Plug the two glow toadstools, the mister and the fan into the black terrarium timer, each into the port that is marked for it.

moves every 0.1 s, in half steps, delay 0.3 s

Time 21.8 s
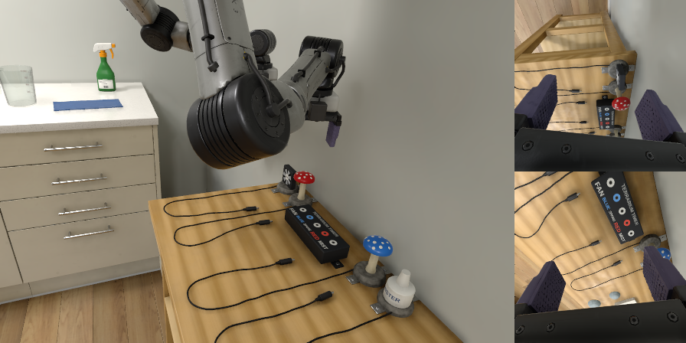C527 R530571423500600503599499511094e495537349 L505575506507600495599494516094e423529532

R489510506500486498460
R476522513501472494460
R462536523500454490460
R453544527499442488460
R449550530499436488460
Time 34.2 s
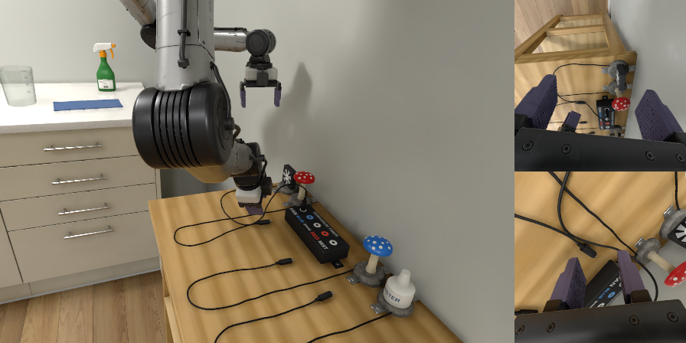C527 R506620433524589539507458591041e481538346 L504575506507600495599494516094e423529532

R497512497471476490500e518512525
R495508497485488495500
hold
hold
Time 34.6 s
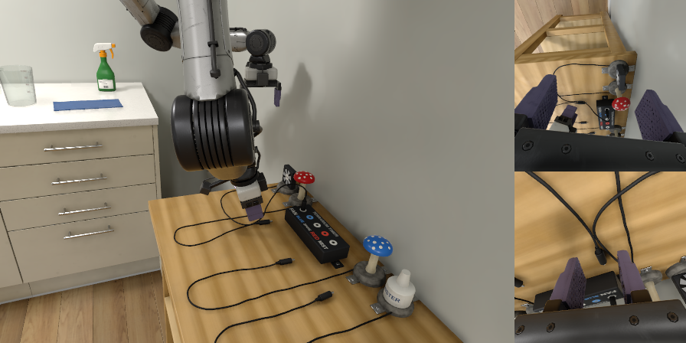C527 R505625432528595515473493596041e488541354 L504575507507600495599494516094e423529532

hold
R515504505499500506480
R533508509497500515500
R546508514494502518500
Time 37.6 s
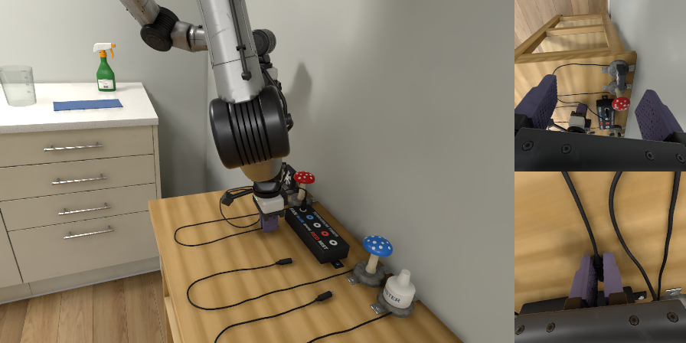C527 R515634429513599505469500595011e499542360 L504575507507600495599494516094e423529532

hold
hold
hold
hold
R496502499
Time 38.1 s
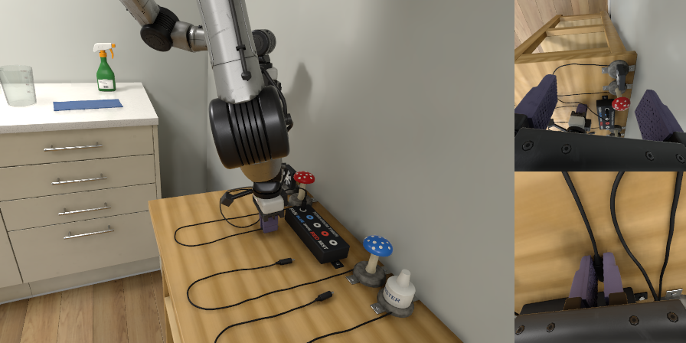C527 R515634428513599505469500595014e499542360 L504575506507600495599494516094e423529532

R491502498
R493504497
R498506498
hold
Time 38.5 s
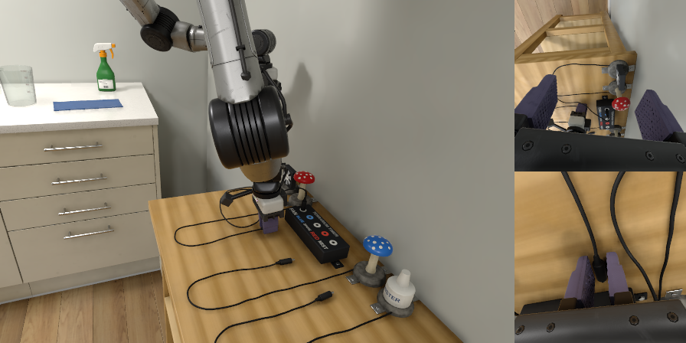C527 R515634428513599505469500595018e498542360 L504575506507600495599494516094e423529532

R500504500500500500482
hold
hold
hold
hold
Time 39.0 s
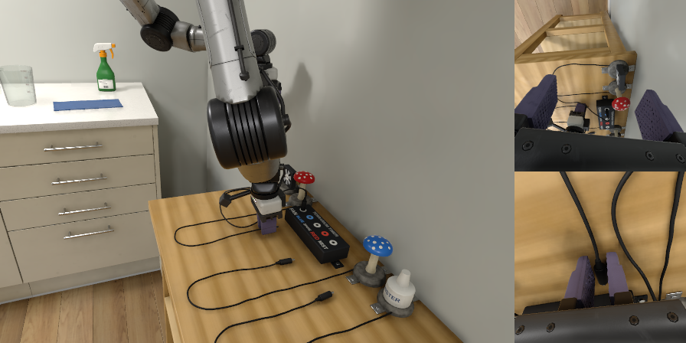C527 R514635428513599504469500595018e498542360 L504575506507600495599494516094e423529532

hold
hold
hold
R502492502511510504500
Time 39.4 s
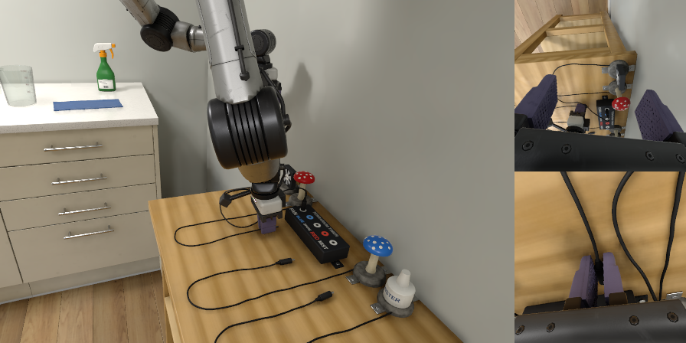C527 R514635428513599504469500595011e498542360 L504576506507600495599494516094e423529532

R502480502520522508500
R505464497533534511500
R505454497542544515500
R509456494547550518500
R513464495547550518500
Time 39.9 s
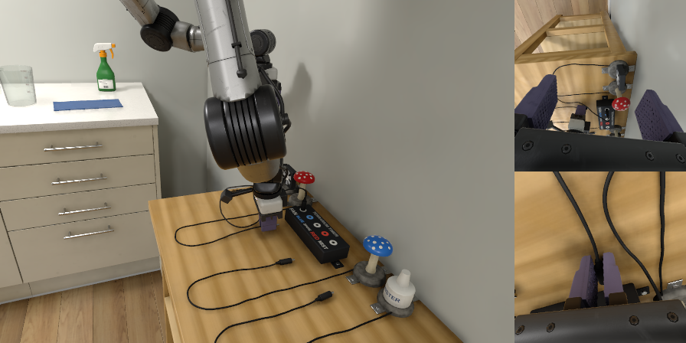C527 R514632428510599513479490597011e497541357 L504575506507600495599494516094e423529532

R515472493547550516500
R518478488547550516500
R518480488547550516500
R520480487547550516500
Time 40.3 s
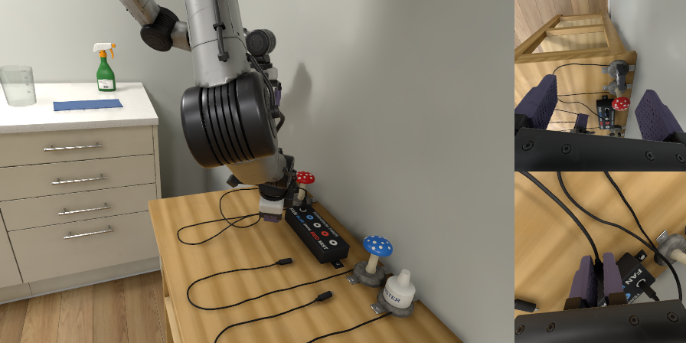C527 R517623427508591542516458589011e493535346 L504575506507600495599494516094e423529532

R520480487549548516500
R521480485549548516500
R525482484547550516500
R527486484547550518500e518494500
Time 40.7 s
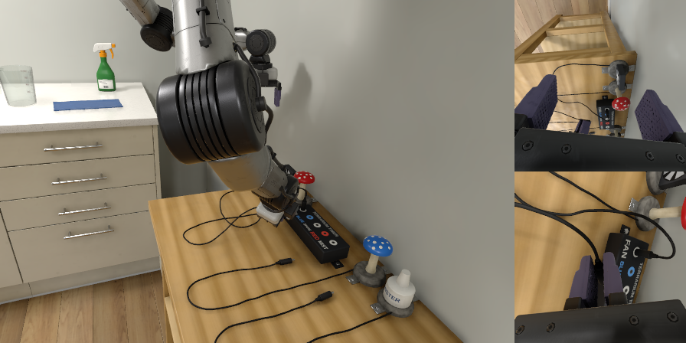C527 R520619425517574565551437558011e489531339 L504575506507600495599494516094e423529532

R533490484547550518500e510504506
R535490484547550516500
R537492484547550516500
R535496480547550516500
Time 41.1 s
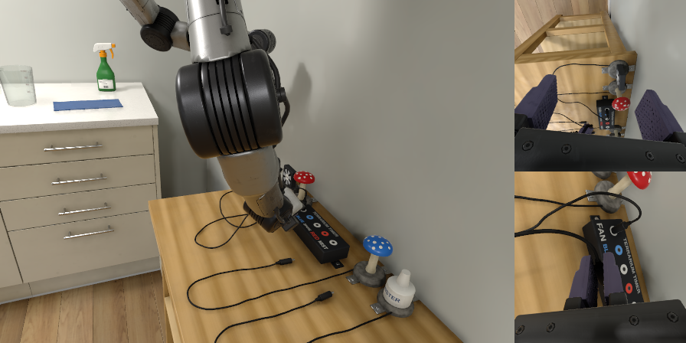C527 R526616421535552578573433512011e493527337 L504575506507600495599494516094e423529532

R538496479547550516500
R539496481547550516500
R540498487547550516500
R541502493547550518500
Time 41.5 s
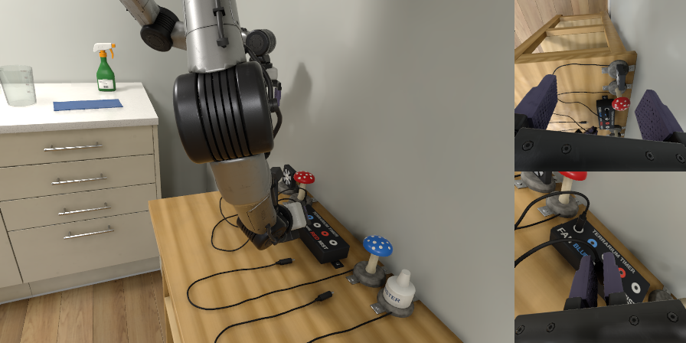C527 R534614417558532575576446464011e492531340 L504575506507600495599494516094e423529532

R545508500547550518500
R546510506545548517500
R539510510536540513500
R526508507524528509500
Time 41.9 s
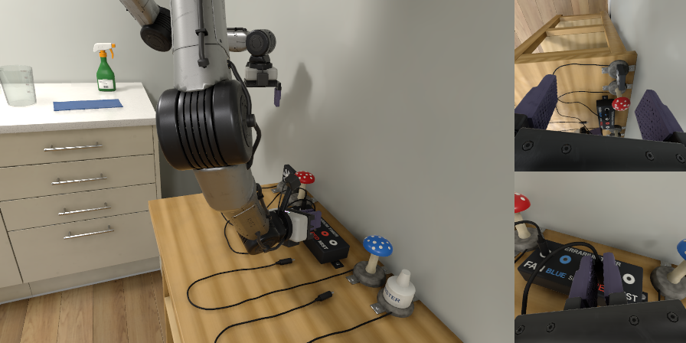C527 R542614415579518558561475425011e486537346 L504576506507600495599494516094e423529532

R513504503511514506500
hold
hold
hold
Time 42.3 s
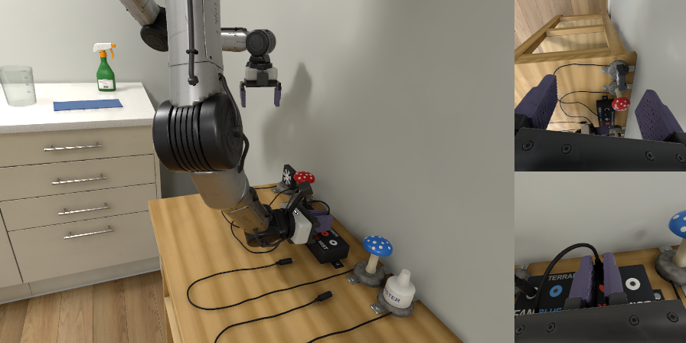C527 R549616416591513540540499409011e482544356 L504575507507600495599494516094e423529532

R500504500
R500508500
R498512502
R498514502
R500514500
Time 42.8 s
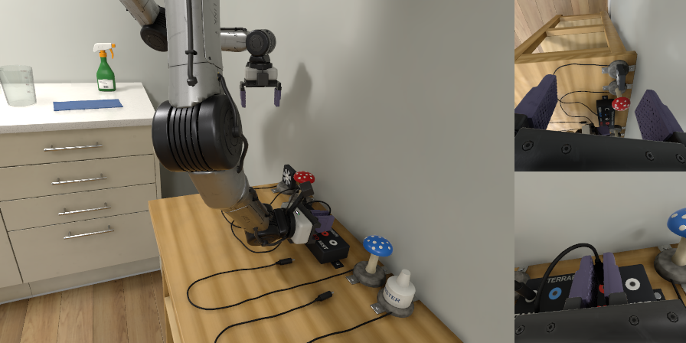C527 R550616416591514539540500408011e482544357 L504575506507600495599494516094e423529532

R500514500
R500512500
R498514500500500502500
R498514500
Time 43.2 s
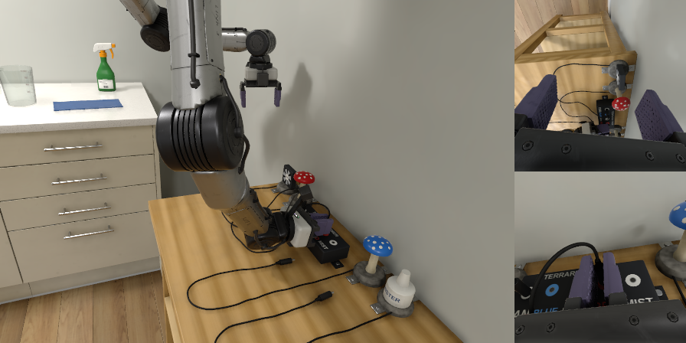C527 R549619416591513539540499408011e482545359 L504575506507600495599494516094e423529532

R498514498
hold
hold
hold
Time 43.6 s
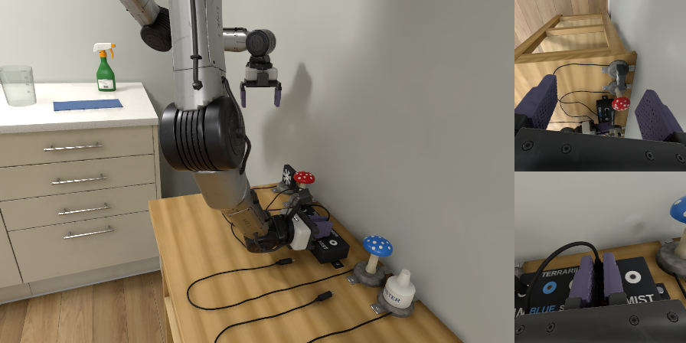C527 R549620416591513539540500408011e483546361 L505576506507600495599494516094e423529532

R498506500
R500500500
R500498500
hold
hold
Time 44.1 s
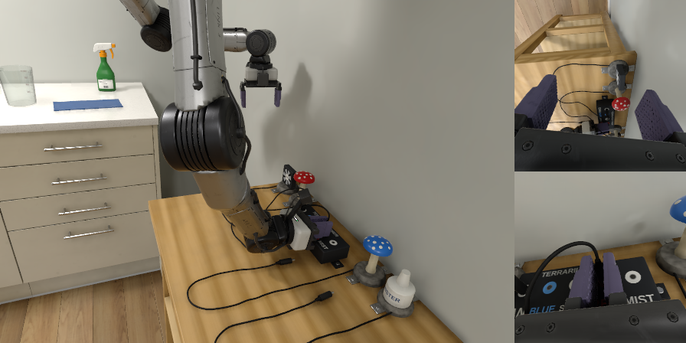C527 R549620416591513539540500408011e483546361 L505576506507600495599494516094e423529532

hold
R500500500500500500513
hold
hold
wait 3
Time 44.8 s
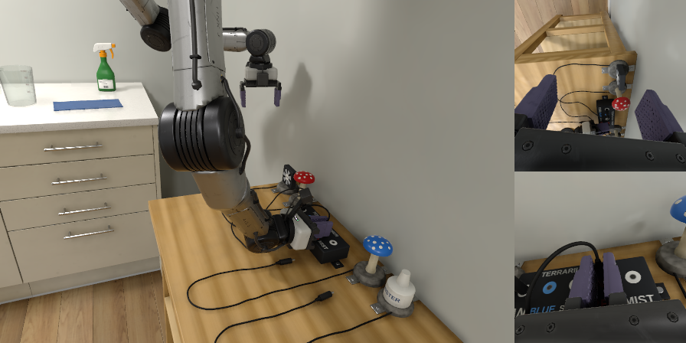C527 R550620416591514539540500408011e483546360 L504575506507600495599494516094e423529532

hold
hold
R482496494498498498500
R466490487493492495500
R455484483475478487500
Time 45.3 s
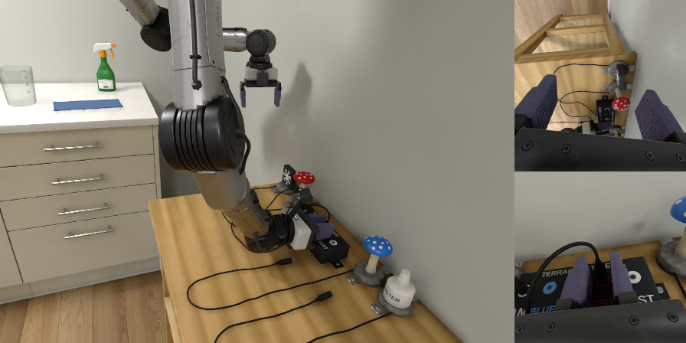C527 R550620416591514539540500408024e483546360 L504575506507600495599494516094e423529532

R458478485461464480500
R463478481452458476500
R471482478451456474516
R480488474451456474500
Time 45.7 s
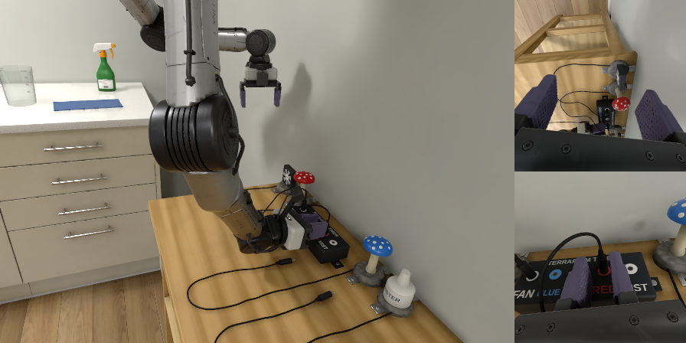C527 R544618414588514545546491412024e481543355 L504576506507600495599494516094e423529532

R491490467452458476500
R496492462452458476500
R495494460452456476500
R497496460452456476500
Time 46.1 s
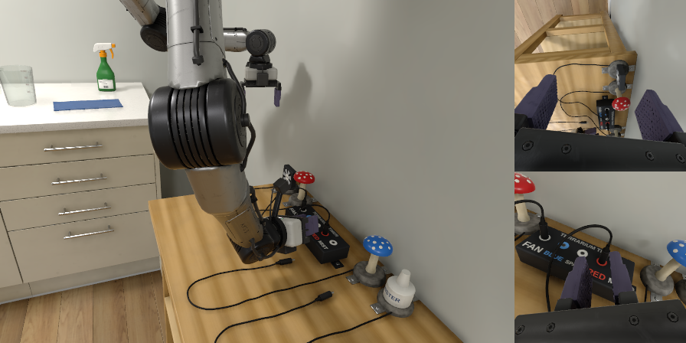C527 R537615410574518565565454439025e485535343 L504576506507600495599494516094e423529532

R497496460450456476500
R497498460452456476500
R497500460452458476500
R497504460452458476500
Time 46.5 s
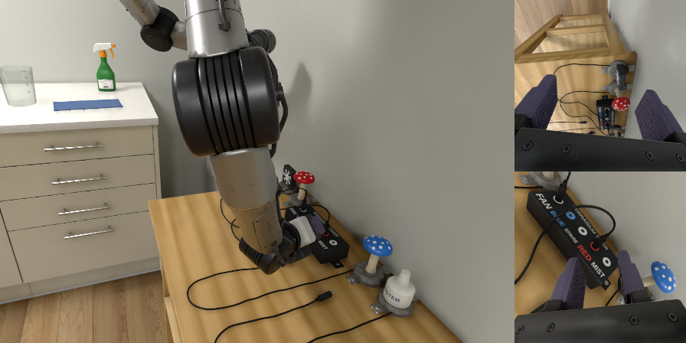C527 R536613401556532576566427482040e494525334 L504575506507600495599494516094e423529532

R497510460452458476500
R497514460452456476500
R500518461452456476500
R499518459449458474500
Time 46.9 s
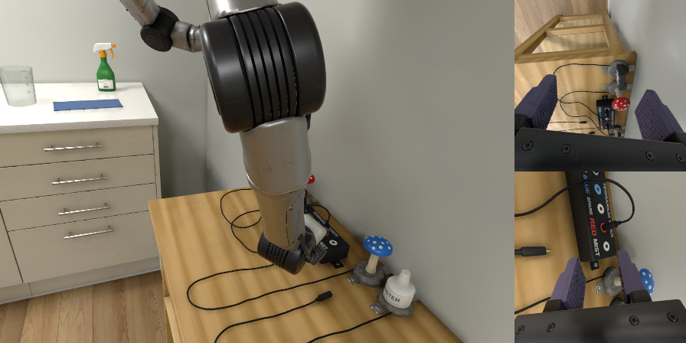C527 R536613393539551576550419529040e501515328 L504576506507600495599494516094e423529532

R499518459452458476500
R499518459452458476500
R504518460452456476500
R500520463450458476500
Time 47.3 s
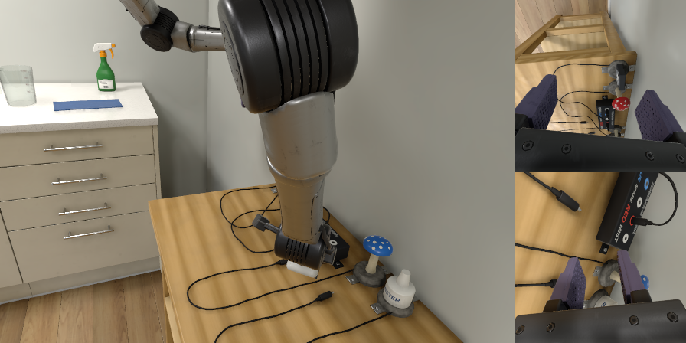C527 R536617384528571565520430568040e504509326 L505575506507600495599494516094e423529532

R501522465449458474500
R502522471452458476500
R503522475452460478500
R504518483461468480500
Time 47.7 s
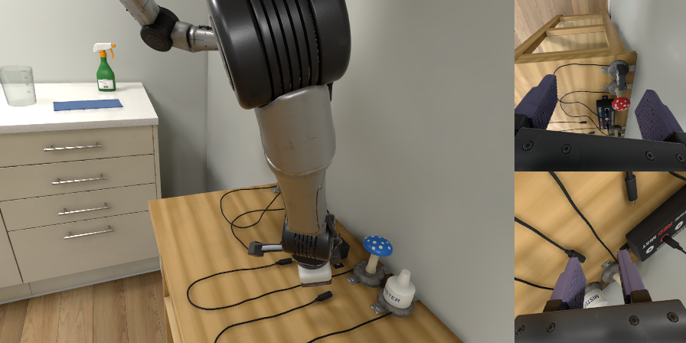C527 R536621376524586545484458589040e502509324 L504575506507600495599494516094e423529532

R502514489474478485500
R501506496486488493500
hold
hold
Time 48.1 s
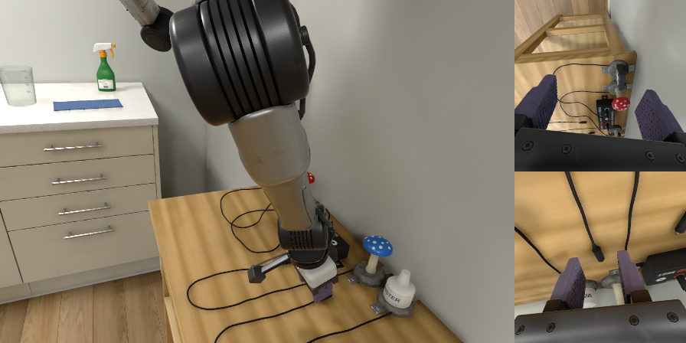C527 R536625371530593522454493589040e495514325 L504575506507600495599494516094e423529532

hold
R508516507494500511482
R515532511489500523500
R526536515486500528500
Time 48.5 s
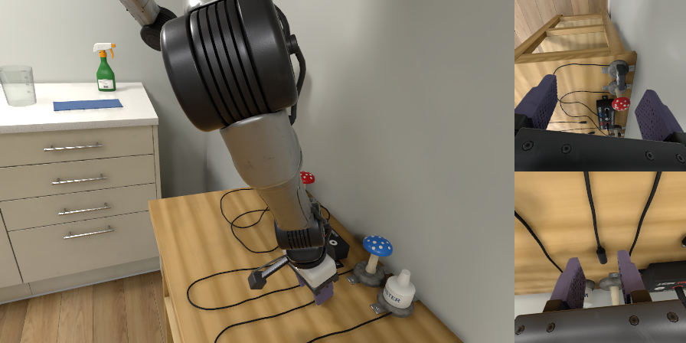C527 R536626370532593518450500586040e494515326 L504575506507600495599494516094e423529532

R520534508484500528500
R515526505490500519500
R509518502495500507500
R500510500
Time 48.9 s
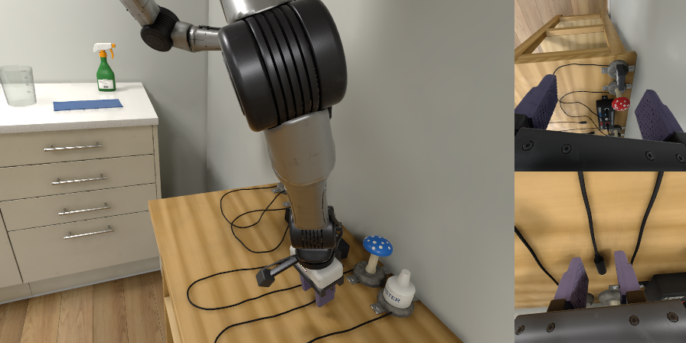C527 R539631372520597512450500586030e507516332 L505575507507600495599494516094e423529532

hold
hold
R498504500500500500478
hold
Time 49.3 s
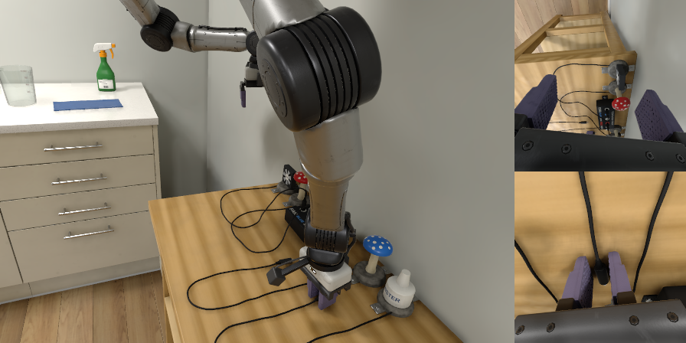C527 R541635373512599507450500586022e514517337 L505575506507600495599494516094e423529532

hold
hold
hold
hold
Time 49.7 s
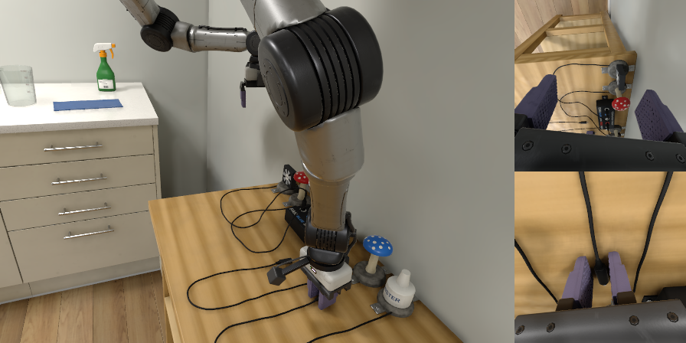C527 R541635373511599507450500586022e515517337 L505576506507600495599494516094e423529532

hold
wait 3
R498494502493490495500
R498480502481478490500
R499464504470466484500
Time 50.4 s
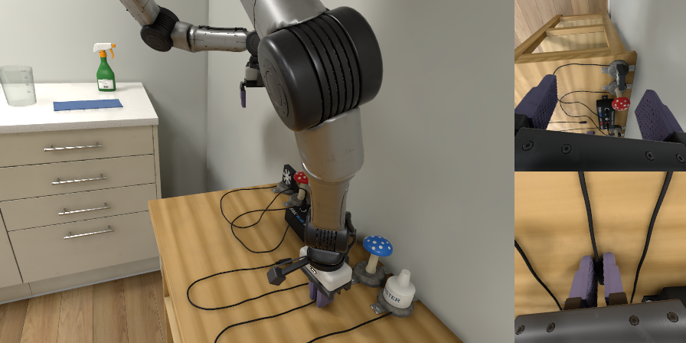C527 R541635373511599507450500586012e515517337 L505576506507600495599494516094e423529532

R503452505460456478500
R502456510456452477500
R499464515456452477500
R498474519456452477500
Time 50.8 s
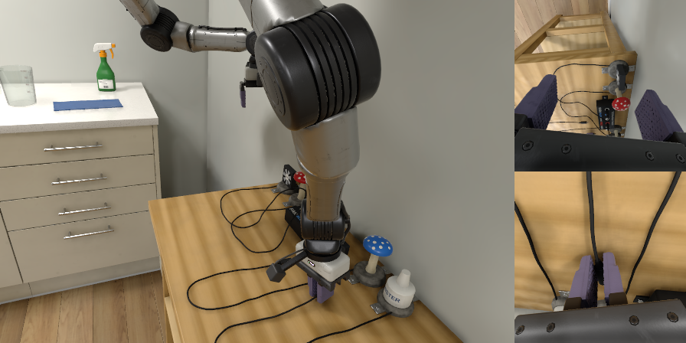C527 R541631373517598497438513577012e514516336 L504576506507600495599494516094e423529532

R498478521456450477500
R499480523454450477500
R499480525454452477500
R497482525456452477500
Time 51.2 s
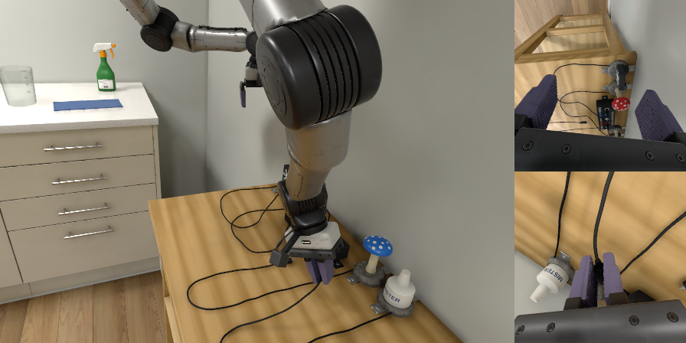C527 R541623376538589476422545543012e514517337 L504575506507600495599494516094e423529532

R499482525456450477500
R502482528456450477500e501524531
R503486532456452477500
R508490537456452477500
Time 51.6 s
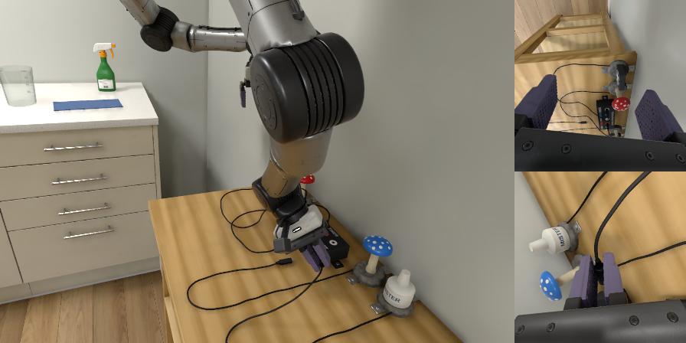C527 R541619381562572468424564496012e512523342 L504575507507600495599494516094e423529532

R509494539454450477500
R511494543454450477500
R509494543456452479500
R509494543456452479500
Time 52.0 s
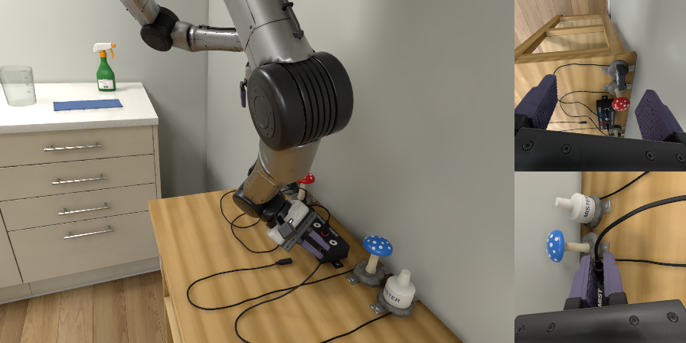C527 R541616387583550475445567450012e512529349 L504575506507600495599494516094e423529532

R511496543456450477500
R515500542456450477500
R523504538456452479500
R532506534456452479500
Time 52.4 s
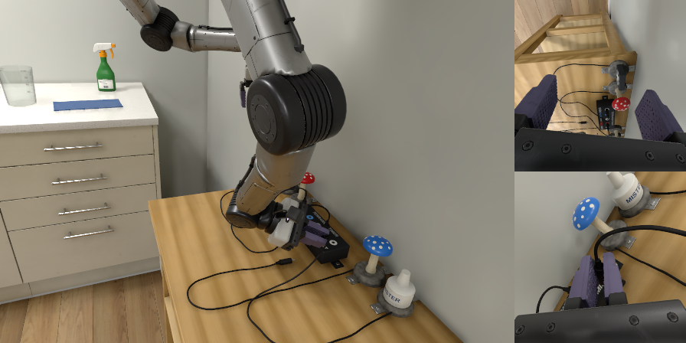C527 R543614396595530495480550416012e513533355 L504576506507600495599494516094e423529532

R537510529458452478500
R533510521466462483500
R523508513475474489500
R510504508487486495500
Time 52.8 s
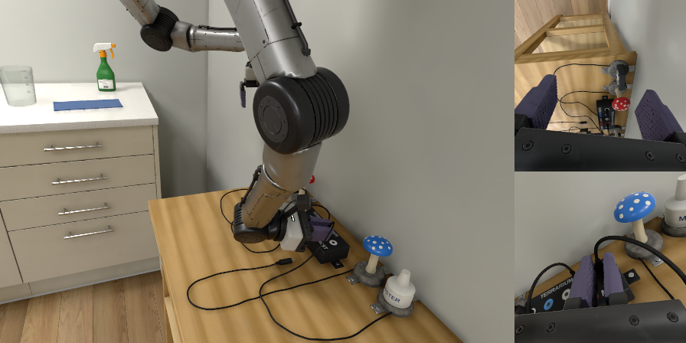C527 R548615405596516522519521404012e516534361 L504575506507600495599494516094e423529532

R502500502
hold
hold
R500504500
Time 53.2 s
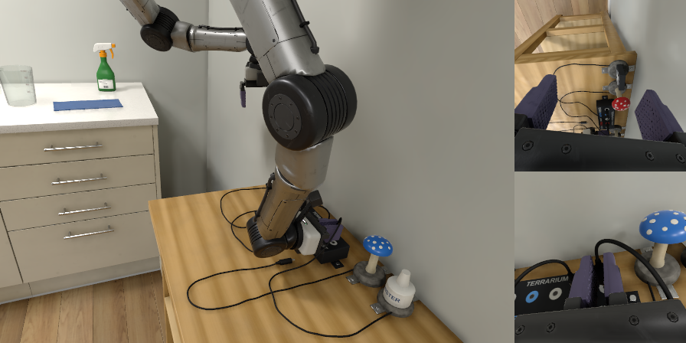C527 R553616408591513540540500408012e518533363 L504575506507600495599494516094e423529532

R500508500
R500510500
R500512500
R500514500
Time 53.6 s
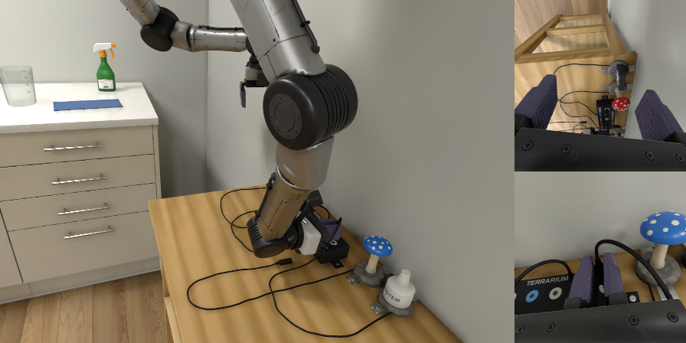C527 R553617408591513540540500408012e518533363 L504575506507600495599494516094e423529532

R500514500
R500514500
R498516500
R498518498
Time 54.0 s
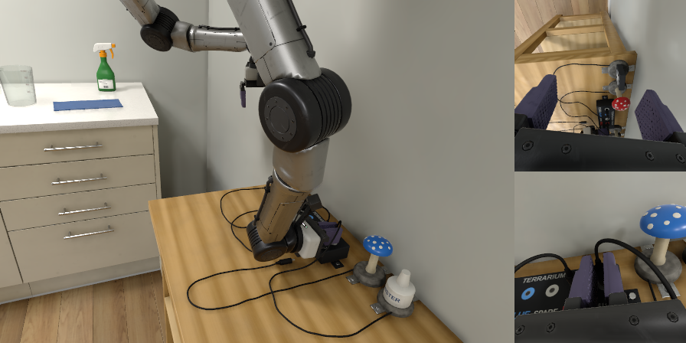C527 R553619408591513540540500408012e517535365 L504575506507600495599494516094e423529532

R498518498
hold
hold
R498506500
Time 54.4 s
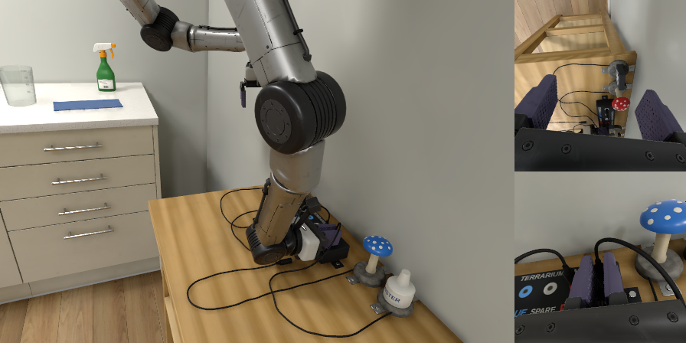C527 R553620408591512540540500408012e515537366 L505576506507600495599494516094e423529532

R500500500e512494499
hold
hold
hold
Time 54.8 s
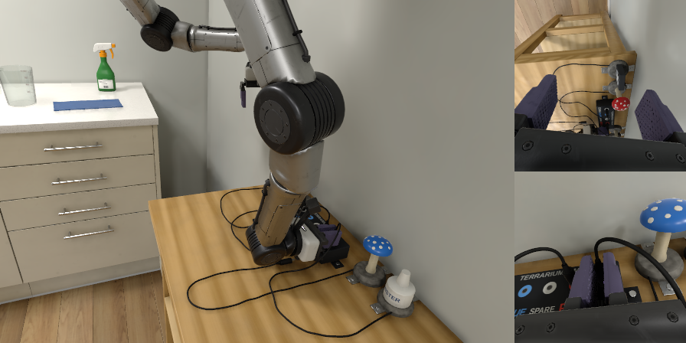C527 R553620408591512540540500408012e515537366 L505576506507600495599494516094e423529532

hold
R500500500500500500512
hold
hold
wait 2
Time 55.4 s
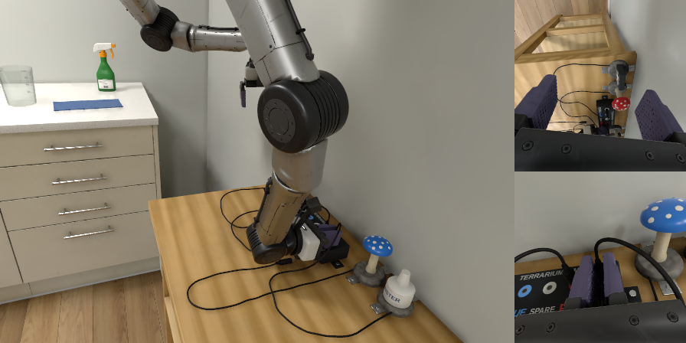C527 R553620408591513540540500408012e517536366 L504575506507600495599494516094e423529532

hold
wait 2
R484496491502502502500
R468492484509508504500
R458486476524522509500
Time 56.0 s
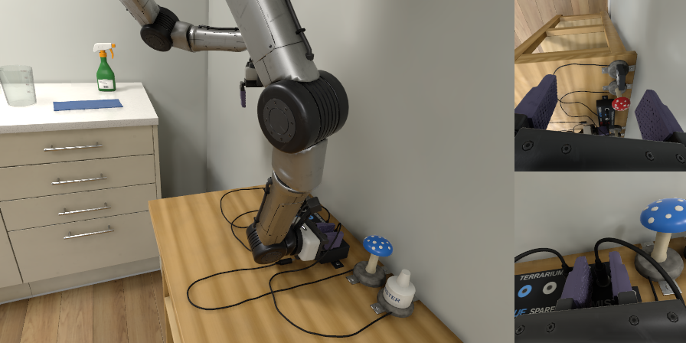C527 R553620408591513540540500408024e517536366 L504575506507600495599494516094e423529532

R460480478540536516500
R462478478549542518500
R467482479549542520517
R471488482549542520500
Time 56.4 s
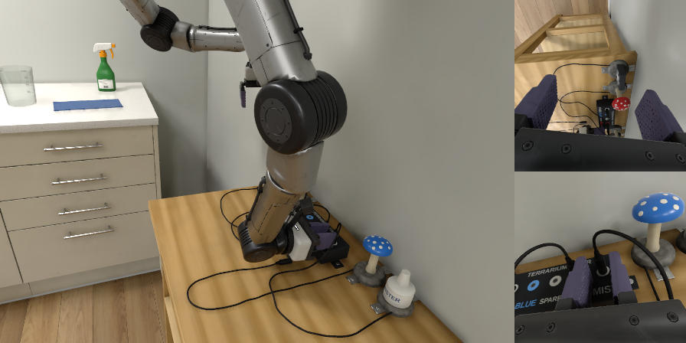C527 R548619405593513534533509406024e515536363 L504575506507600495599494516094e423529532

R476490485549544520500
R477492487549544518500
R475494487549544518500
R475496487549544520500e490494484
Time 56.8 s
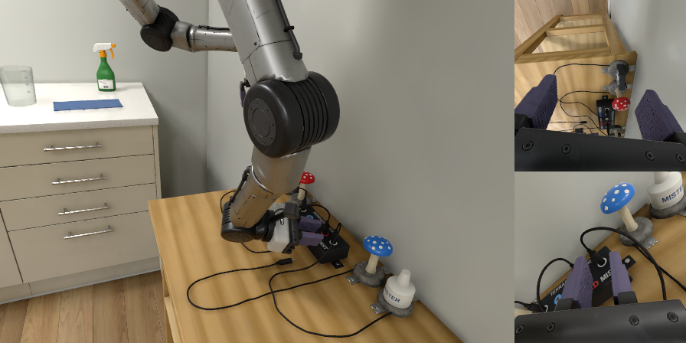C527 R541615401598520510500545411024e511535358 L504575506507600495599494516094e423529532

R475496489549544520500
R477498491549544520500
R475500489549542520500
R476504491549542520500
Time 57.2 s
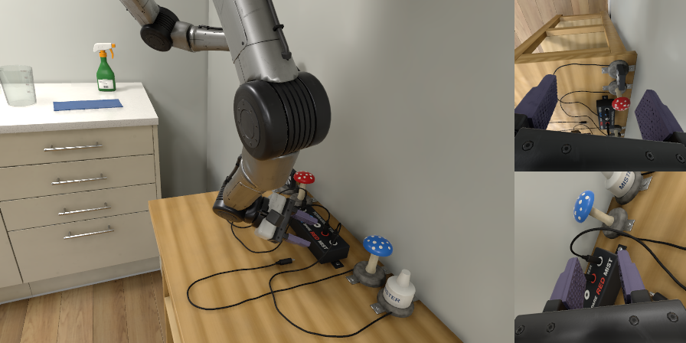C527 R535613398593534488466570438041e508534354 L504575506507600495599494516094e423529532

R476510493549544518500
R474516495549544520500
R474518493549542520500
R476518493551542519500
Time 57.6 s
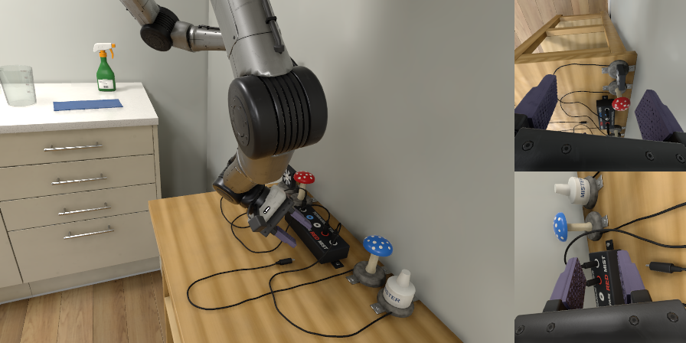C527 R530613396581554476442579480041e506532349 L504576506507600495599494516094e423529532

R476518495549544520500e490484474
R475518497549544520500e492482473
R477518499549542520500
R477520499551542519500
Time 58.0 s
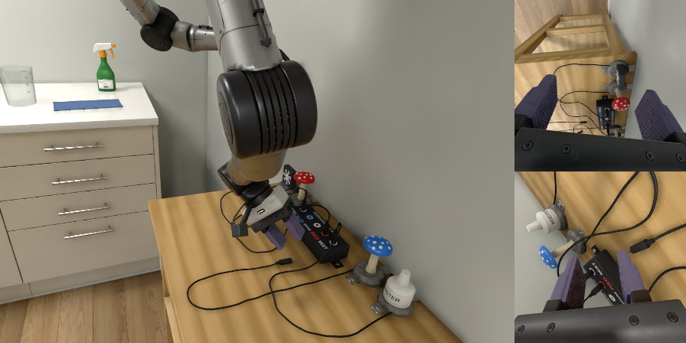C527 R525617394564573476432568528041e502530344 L504575506507600495599494516094e423529532

R480520500549544520500
R482522500549544520500
R486522501547542518500
R490518502538532516500
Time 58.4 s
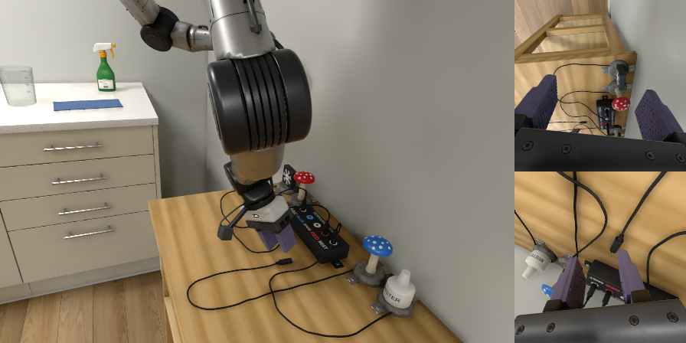C527 R520621394546588489440541569041e500526338 L504575506507600495599494516094e423529532

R495512503529522510500
R498506502515512505500
hold
hold
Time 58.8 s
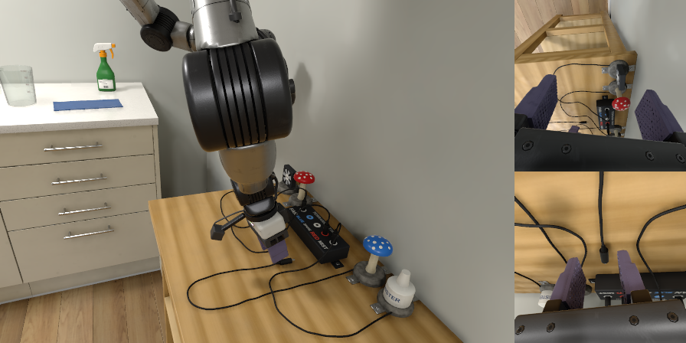C527 R517625394533594507461507592041e495524334 L504576506507600495599494516094e423529532

R500500500
R500502500498500502481
R509516504496500511500
R520528508494500520500
